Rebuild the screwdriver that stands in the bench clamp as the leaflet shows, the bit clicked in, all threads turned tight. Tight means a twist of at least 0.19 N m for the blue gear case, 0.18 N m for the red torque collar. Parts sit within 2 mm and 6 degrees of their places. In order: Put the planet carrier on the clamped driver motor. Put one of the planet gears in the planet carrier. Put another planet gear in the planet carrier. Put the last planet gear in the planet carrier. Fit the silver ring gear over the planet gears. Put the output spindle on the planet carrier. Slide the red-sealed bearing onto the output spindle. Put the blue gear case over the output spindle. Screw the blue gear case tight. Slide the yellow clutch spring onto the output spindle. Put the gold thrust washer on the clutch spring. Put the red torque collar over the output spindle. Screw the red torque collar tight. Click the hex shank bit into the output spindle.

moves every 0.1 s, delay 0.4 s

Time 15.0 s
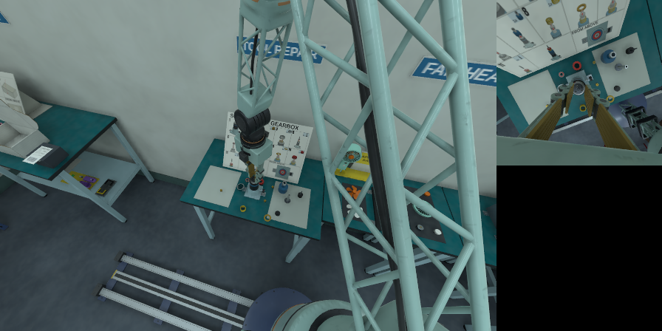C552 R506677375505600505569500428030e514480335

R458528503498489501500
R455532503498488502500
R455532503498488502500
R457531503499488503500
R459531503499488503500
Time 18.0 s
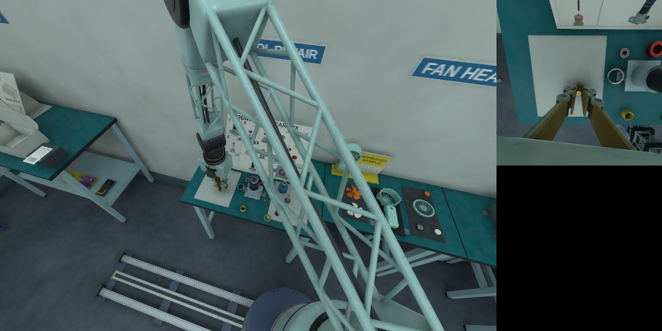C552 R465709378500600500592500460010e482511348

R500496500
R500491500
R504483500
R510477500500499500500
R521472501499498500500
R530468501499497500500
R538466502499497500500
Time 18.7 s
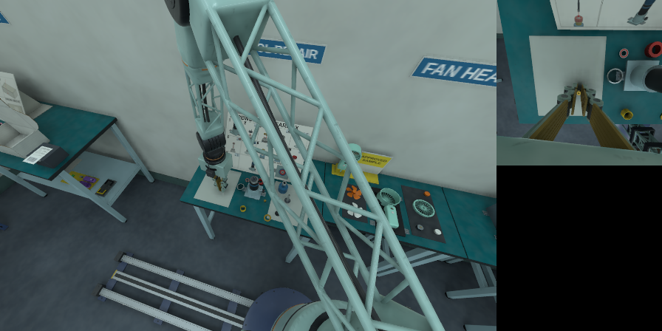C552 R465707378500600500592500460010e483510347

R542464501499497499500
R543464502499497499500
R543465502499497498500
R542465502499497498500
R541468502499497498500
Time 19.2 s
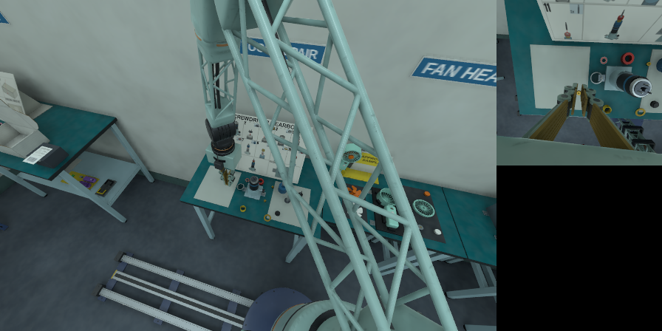C552 R478691378499600501593502464010e499493342

R535476502499497498500
R528487501
R517501501499499498500
R509511500
R503515501
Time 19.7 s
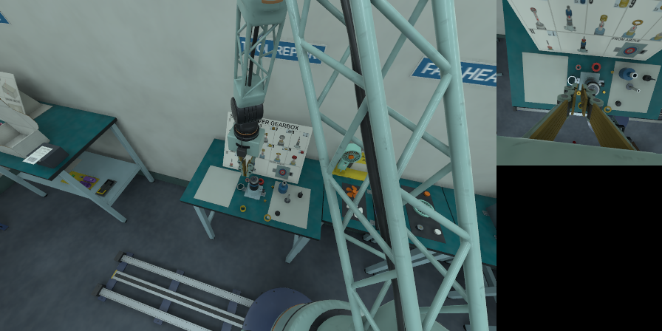C552 R500673379499600501595502469010e517479335

R501511500
R500505500
hold
hold
hold
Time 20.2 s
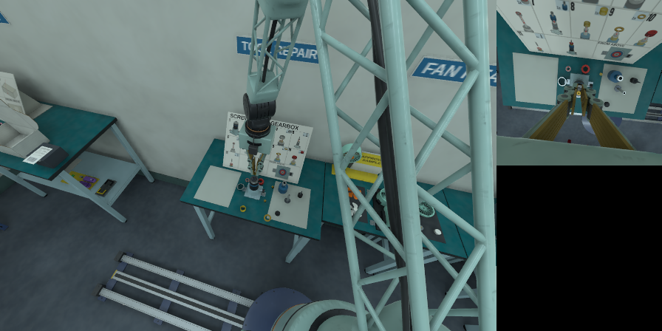C552 R507675380500600499596500470010e519481338

R500501500
R500503500
R500507500
R500509500
R500509500
R500507500
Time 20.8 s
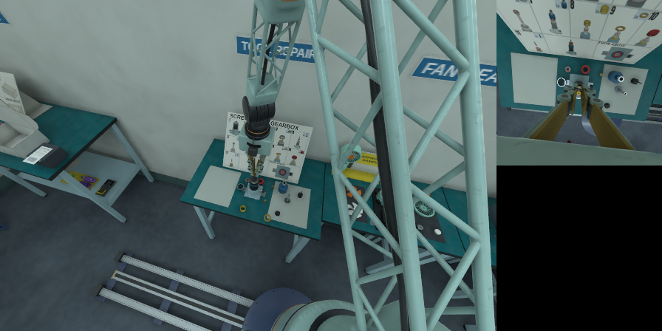C552 R507676380500600500596500470010e519482338

R500505500
hold
hold
R500500500500500500510
hold
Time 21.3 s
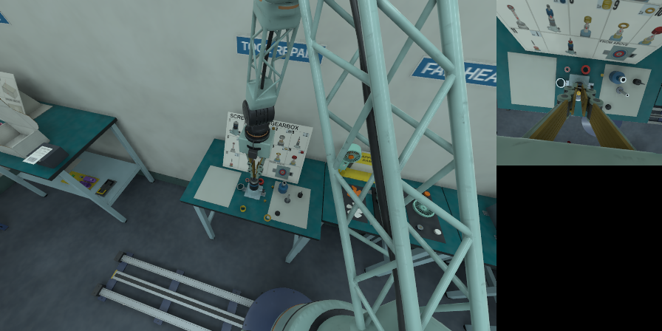C552 R507680380500600500595500470010e518485341

hold
hold
hold
hold
R500495500
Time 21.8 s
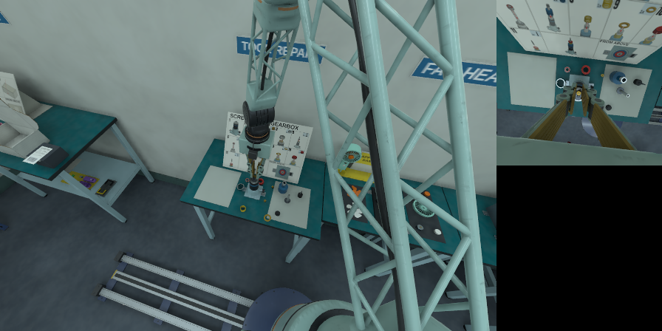C552 R507680380500600500595500470020e518485341

R500489499
R502482495500501500500
R506480489500504500500
R513484478500508500500
R519492468500511500500
R521502464500513500500
R520510466499512500500
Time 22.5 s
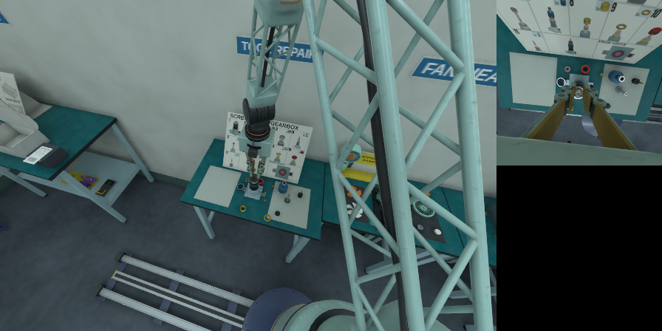C552 R507675378500600500595500469020e520479336

R515522475499509500500
R510532484499506500500
R504540492
R501544498
R500545500499500499500
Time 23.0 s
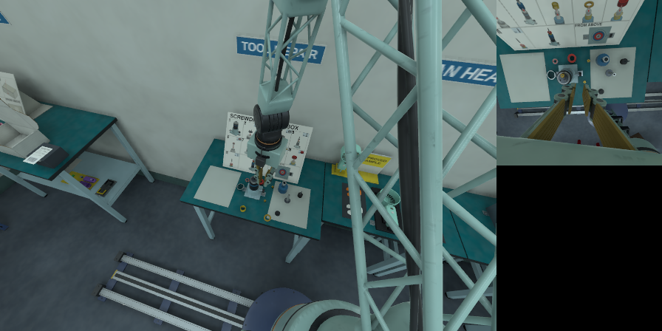C552 R516675363499600501587501451020e524477335

R500543500
R500533500
R500522499
R500510499
hold
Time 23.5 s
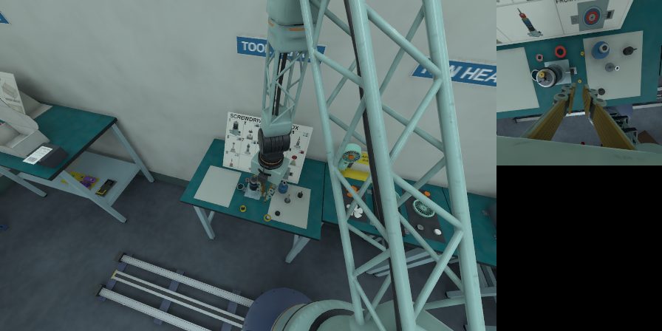C552 R518694360500600500586500448020e521492349

R500500500
hold
R500501500
R500506500
R500511500
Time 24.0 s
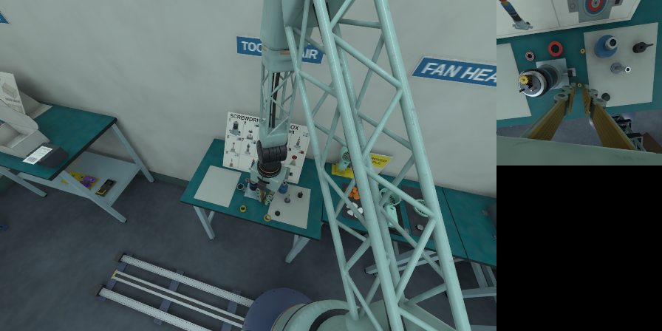C552 R518704360500600500585500448020e519502356

R500514501
R500510500
R500506500
hold
hold
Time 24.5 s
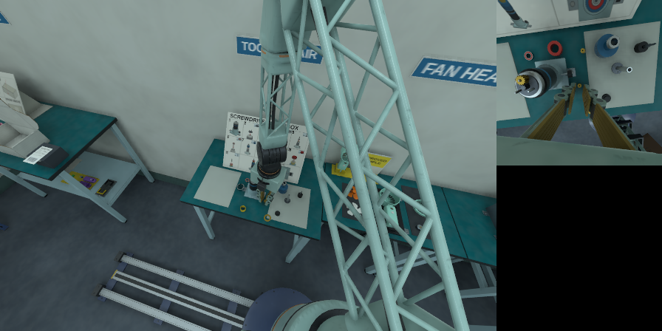C552 R518707360500600500586500448020e518504358

R500500500500500500480
hold
hold
hold
hold
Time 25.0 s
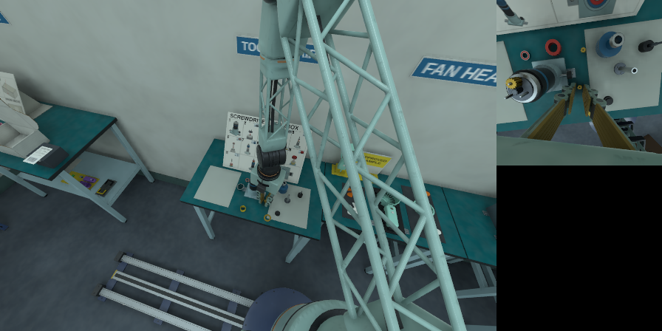C552 R518709360500600500586500448020e518507360

hold
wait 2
R500491500
R500481500
R500468500
R500461500
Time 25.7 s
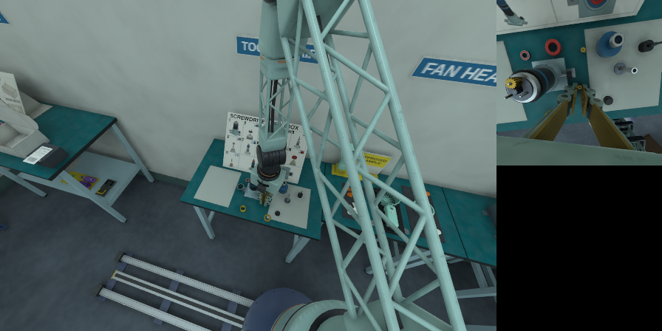C552 R518709360500600500586500448010e518507360

R500456500
R500456500499501500500
R498463503499504500500
R495468505499507500500
R491477508499511500500
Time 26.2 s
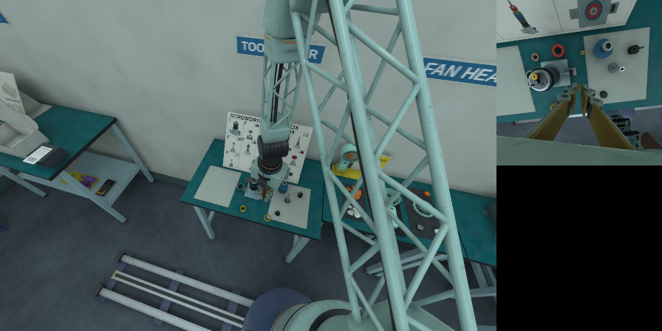C552 R518696360500600501586500448010e520496352

R488483510499515500500
R486488512500518500500
R486489512500519500500
R486489512500519500500
R486490512500518500500
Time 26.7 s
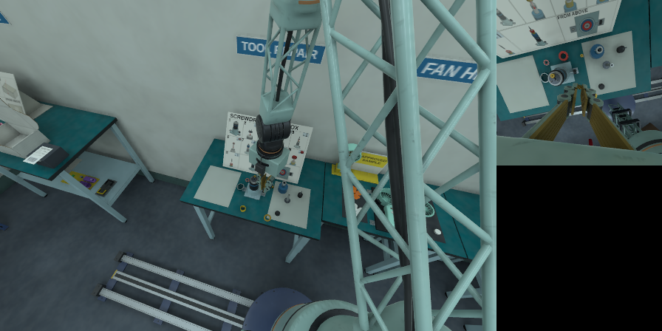C552 R516679362500600500578500438010e523480338

R485489512500518500500
R486489512500519501500
R486490512501519501500
R487492511501517501500
R489497509500514500500
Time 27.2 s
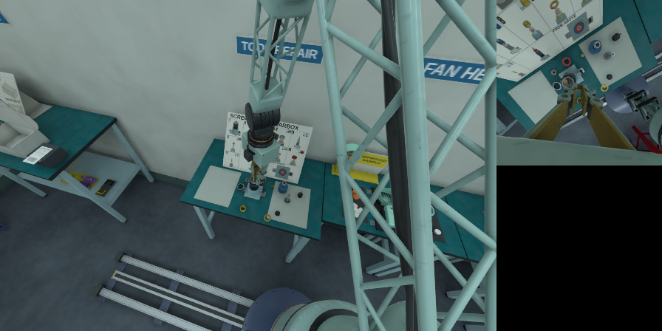C552 R508672369501600500551499414010e519476332

R492503507500511500500
R494511505500507501500
R497516503501504501500
R500515501
R500511500
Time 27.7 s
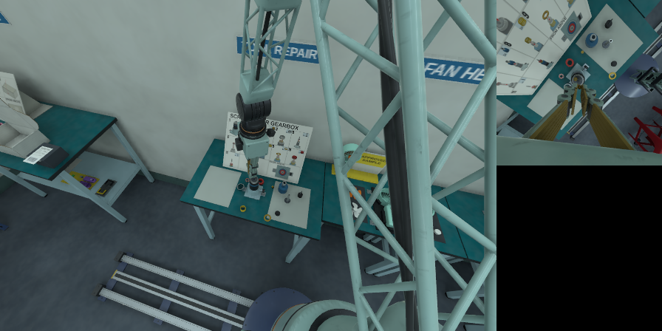C552 R502669373501600500526499403010e517475331

R500505499
R500502500
hold
hold
R500501500
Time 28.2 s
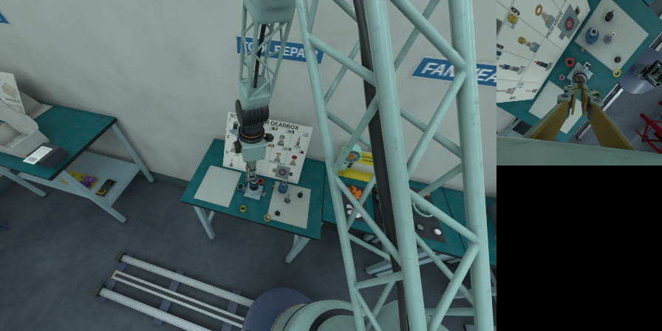C552 R501676374500600500521500402010e515480336

R500503500
R500507500
R500510500
R500510500
R500507500
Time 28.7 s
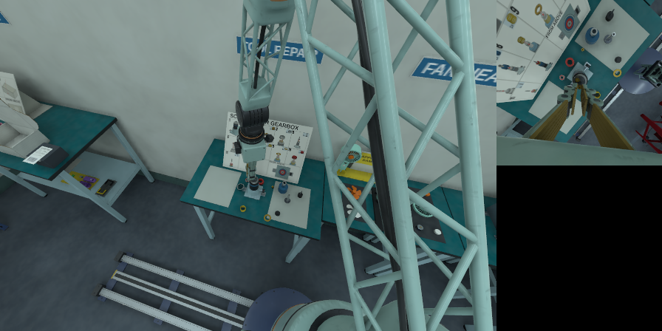C552 R501676374500600500521500402010e515480336

R500503501
hold
R500501500
hold
R500501500500500500510
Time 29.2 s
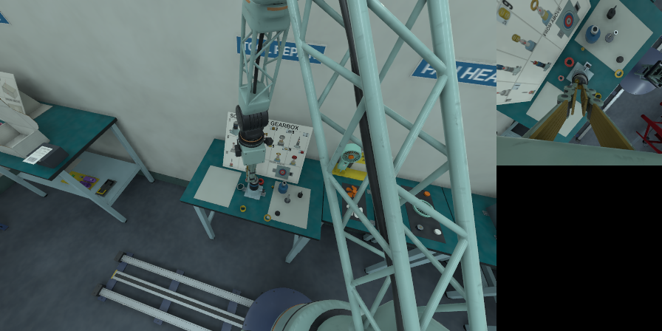C552 R501680374500600500521500402010e514484339

R500500500
hold
R500499500
hold
hold
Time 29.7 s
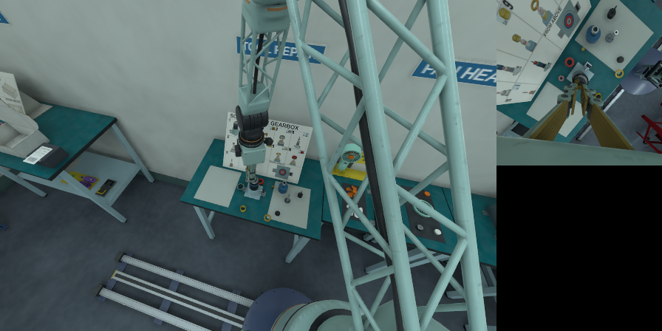C552 R501680375500600500521500402011e514484339

hold
R500492500
R501482500
R504474500500501500500
R508474501499504500500
R517487504499508500500
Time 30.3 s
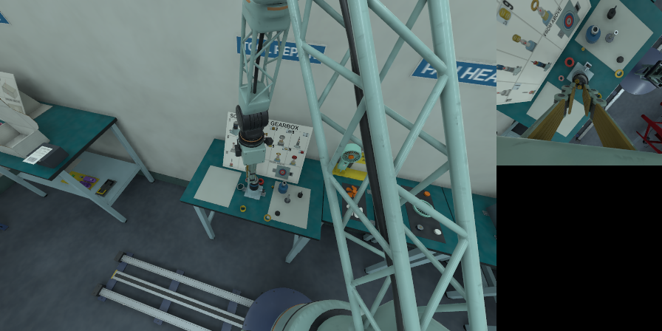C552 R501679374500600500521500402020e514483338

R526503506499512499500
R535519509500516499500
R540527509500518500500
R542530508500519500500
R541532509500518499500
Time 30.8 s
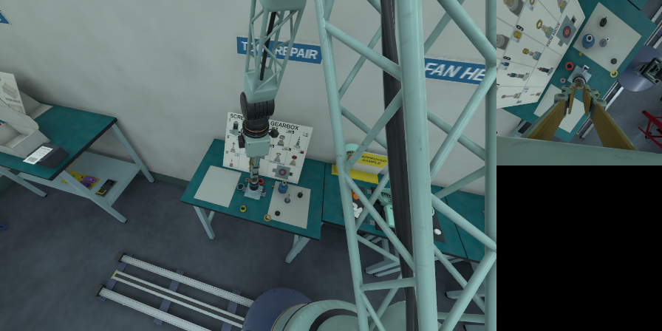C552 R508671376500600500511500401020e521477334

R534534507501515499500
R526536505501512499500
R516539503501508499500
R508539501
R503533500501501499500
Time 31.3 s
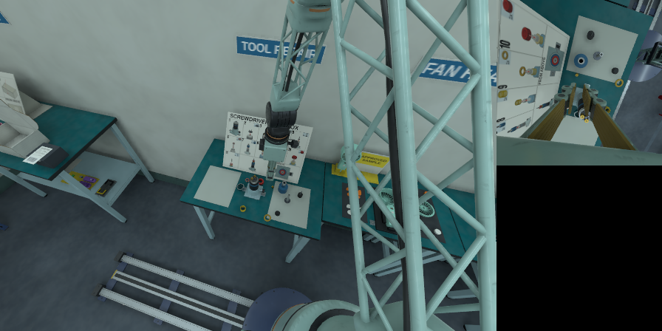C552 R527686380499600499480499402020e533488348

R501522500
R500510499
R500503500
hold
hold
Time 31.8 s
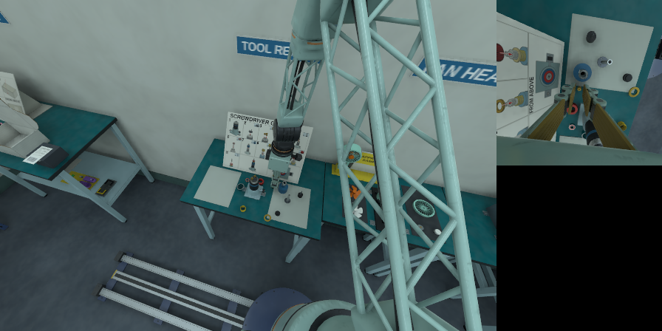C552 R532702381499600499472499404020e536501359

R500500500500500499507
hold
R500500500500500500500
hold
R500501500
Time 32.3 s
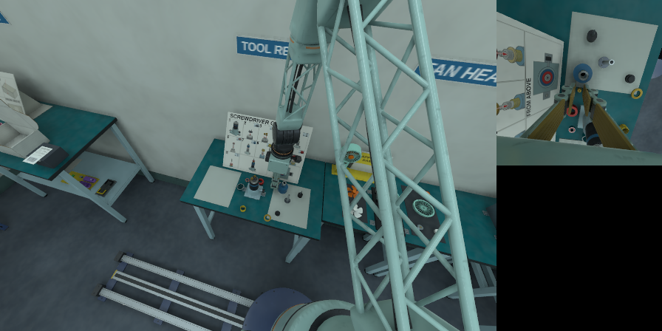C552 R532704381500600500472500404020e535503361

R499506499
R500511499
R500513499
R500511500
R500506500
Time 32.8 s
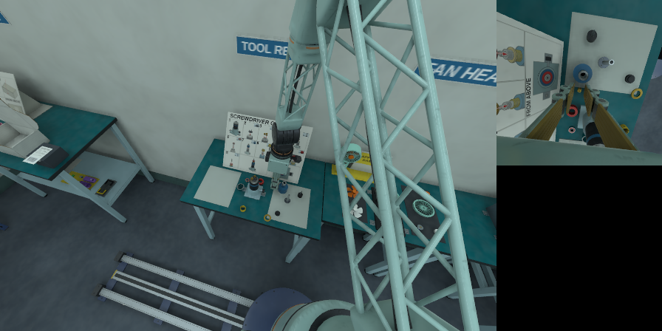C552 R532704381500600500472500404027e535503361

hold
hold
R500501500500500500490
R500501500500500500490
R500501500500500500490
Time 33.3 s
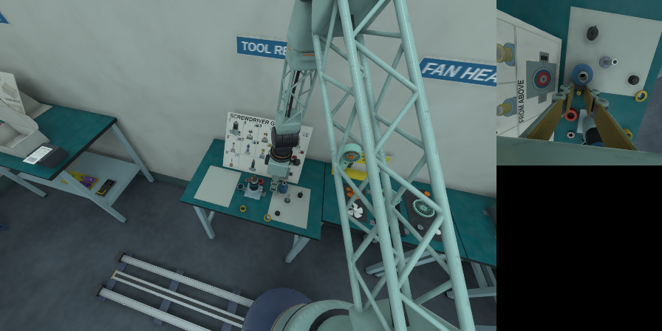C552 R532709381500600500472500404027e534508364

hold
R500501500500500500483
hold
hold
hold
hold
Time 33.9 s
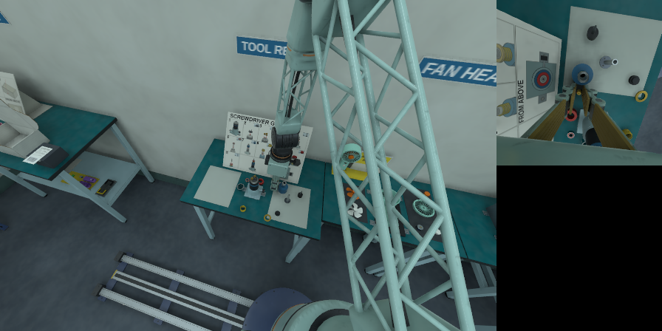C552 R532709381500600500472500404014e534508364

hold
R500490500
R500479500
R497466498500502500500
R493461497500505500500
R485459495499510500500
R478460492499514500500
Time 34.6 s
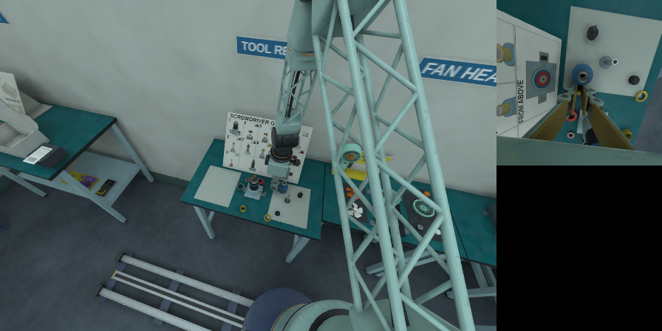C552 R532708381500600500472500404010e534507363

R473463491499518500500
R471464489499519500500
R470465489499520500500
R470467490498519501500
R474475491499517501500
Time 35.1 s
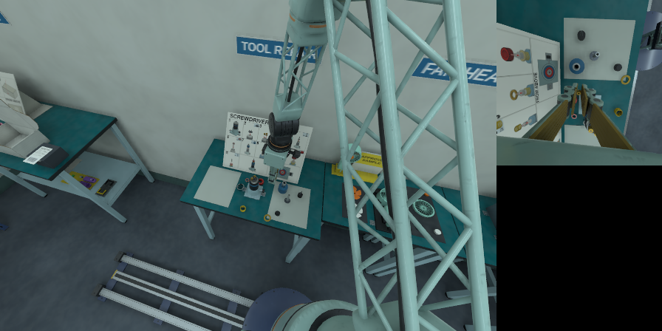C552 R526689379500600501460501408010e531490349

R480485493499513501500
R487500496499509501500
R493510498499505501500
R497515500
R499512500
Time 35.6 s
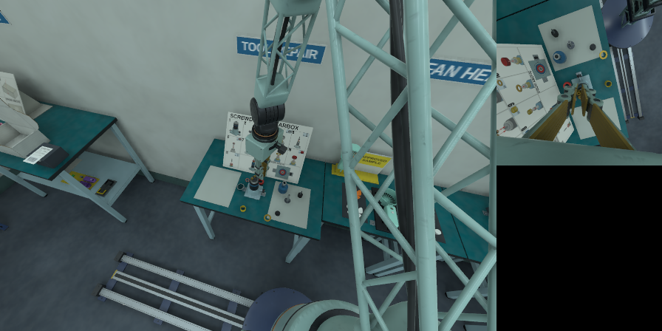C552 R511671373501600501430501428010e521476332

hold
R500502500
hold
hold
R500501500
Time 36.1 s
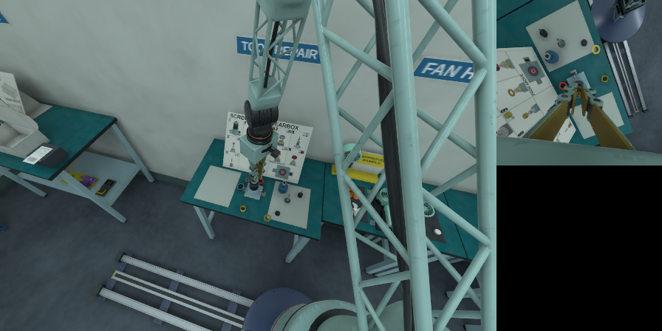C552 R508675372500600500426500433010e519479336

R501503500
R501507500
R500509500
R500510500
R500512500
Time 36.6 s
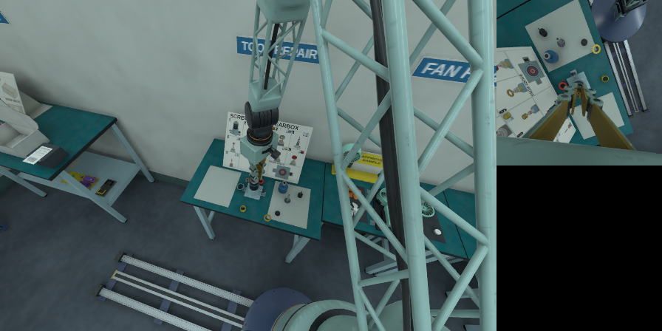C552 R508676372500600500426500433010e519479336

R500512500
hold
hold
hold
hold
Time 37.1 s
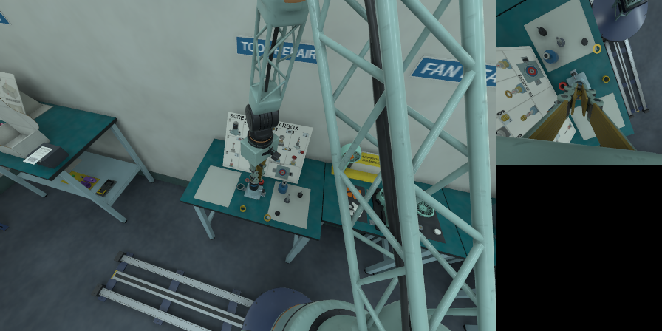C552 R509678372500600501426500433011e519481338

hold
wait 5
R500503500
R500498500
R500495500
R500493499
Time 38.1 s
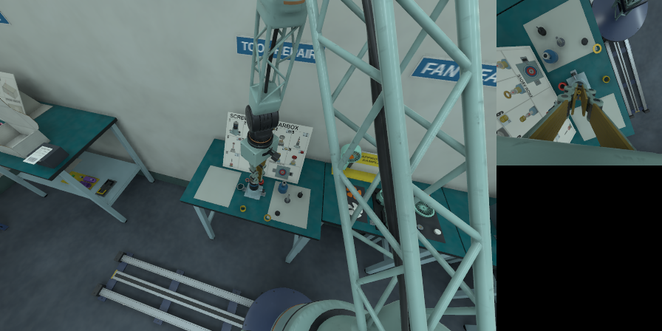C552 R508678372500600501426500433010e519481338

R500495500
R500498500
hold
hold
R499496500
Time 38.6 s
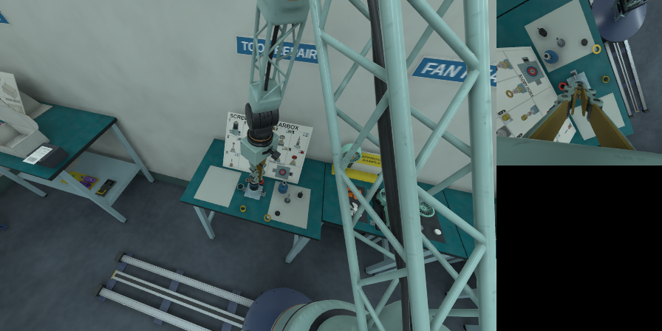C552 R509676372500600500426500433010e520479336

R499492500
R500491497
R500495493
R498508485499499500500
R497521477
R497534473500498500500
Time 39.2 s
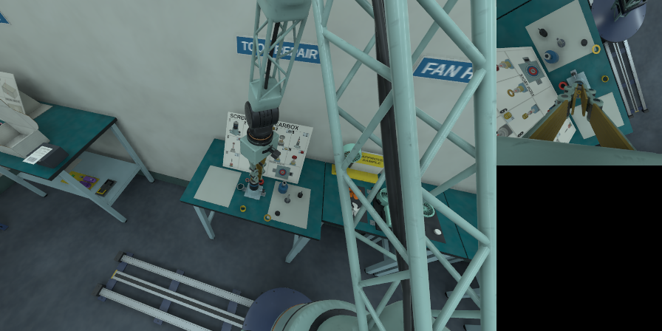C552 R508674372500600500426500433010e520478335

R497539472
R497541476
R498543483500499500500
R500543491
R500541497
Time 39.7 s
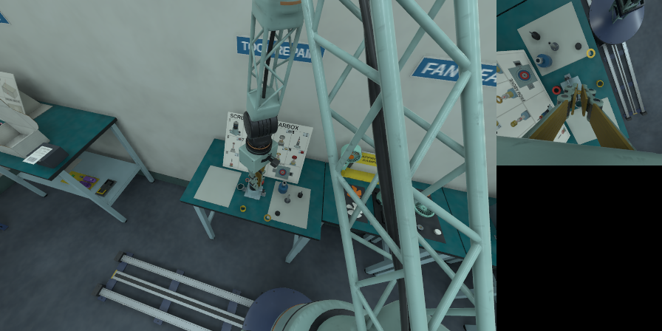C552 R507683362500600500427500431010e514485340

R500531500
R500521500
R500511499
R500507499
R500504500
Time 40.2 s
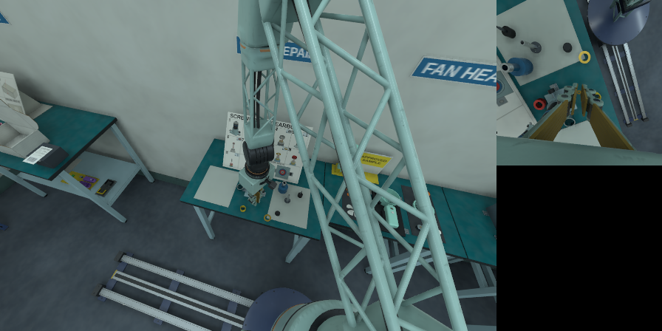C552 R507705356500600499428500431010e507503354

R500503500
R500502500
hold
hold
R500500500500500500512
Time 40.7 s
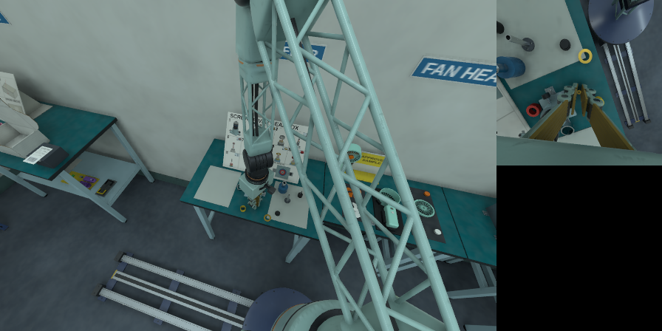C552 R507710356500600500428500431010e506507356

hold
hold
hold
hold
hold
hold
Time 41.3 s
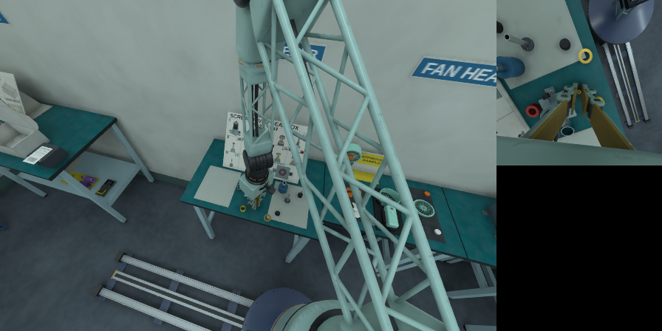C552 R507710356500600500428500431017e506507356

R500500500
R500499500
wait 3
R500500500500500500478
hold
hold
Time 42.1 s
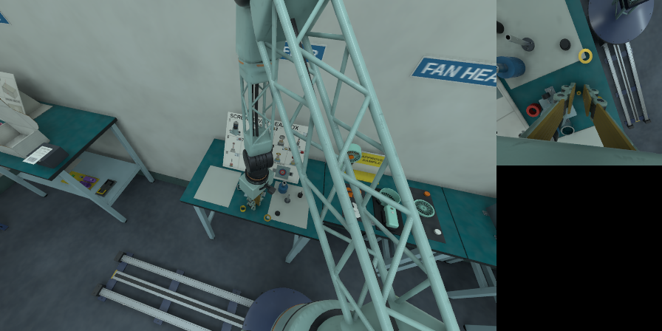C552 R507709356500600500428500431022e506507356

hold
hold
hold
hold
hold
R500492500
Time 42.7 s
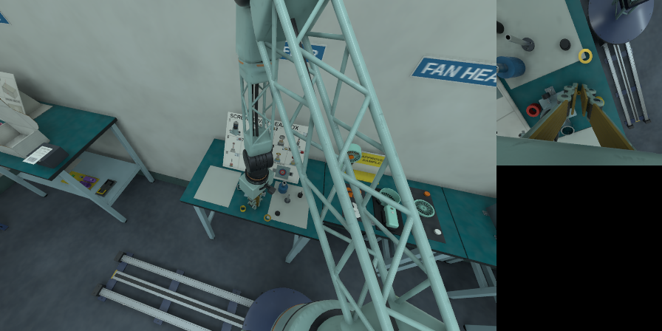C552 R507709356500600500428500431010e506507356

R500483500
R500470500
R500463501
R500458503
R501458508
R502459516499501500500
R502459522
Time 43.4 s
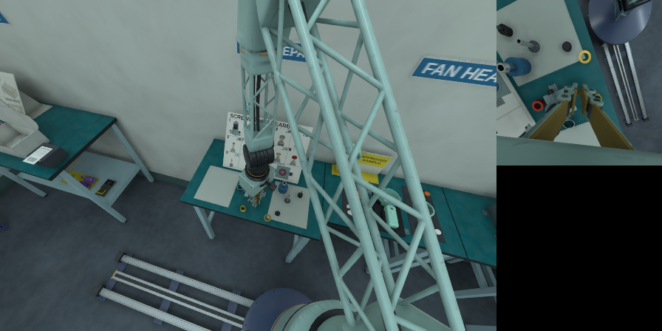C552 R507701356500600501428501431010e508500352

R502462527499502500500
R502466528
R502477525500501499500
R502488519500501499500
R501503512
